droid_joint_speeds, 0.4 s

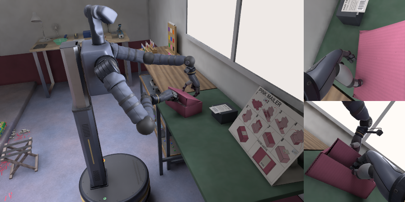R joints 30 37 -81 120 -48 -67 89, 479 -43 860, 70 16 -69, 68 15 72, 0, tips 13 44 124, 21 51 125, 4 50 124, -12 50 121, -27 52 109. L joints 69 6 -67 58 62 -83 12, 599 9 865, -39 21 -89, -73 53 44, 64, tips 14 -5 124, 24 -84 125, 6 -84 125, -9 -40 66, -22 -39 60. Torso joints 683. Base. Camera 55 -1359 1601, 18 86 -47, 97 -23 -6

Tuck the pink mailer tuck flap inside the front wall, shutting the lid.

[-0.06, 0.00, -0.02, -0.08, -0.28, 0.04, 0.17, 1.00, 0.001, 0.007, -0.003, 0.000, -0.004, -0.001, 0.001, -0.004, 0.000, 0.000, 0.000, 0.000, 0.000, 0.000, 0.000, 0.00, 0.00, 0.00, 0.00, 0.00, 0.00, 0.00, 0.50, 0.002, -0.010, 0.000, 0.000, 0.000, 0.000, 0.000, 0.000, 0.000, 0.000, 0.000, 0.000, 0.000, 0.000, 0.000, 0.000, 0.000, 0.000, 0.000]
